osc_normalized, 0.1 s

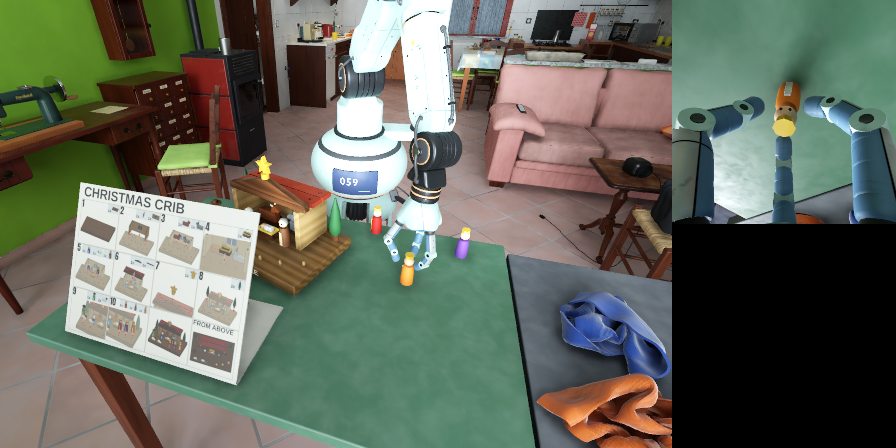R 451 158 75, 6 -8 -100, -13 99 -9, 42, tips 0 -29 147, 26 15 147, -25 14 146. Base. Camera 1088 76 559, -84 -11 -54, -14 99 0

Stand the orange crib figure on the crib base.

[0.002, -0.002, -0.055, 0.000, 0.000, 0.000, 0.40, 0.000, 0.000, 0.000, 0.000, 0.000, 0.000, 0.000, 0.000, 0.000, 0.000, 0.000, 0.000]
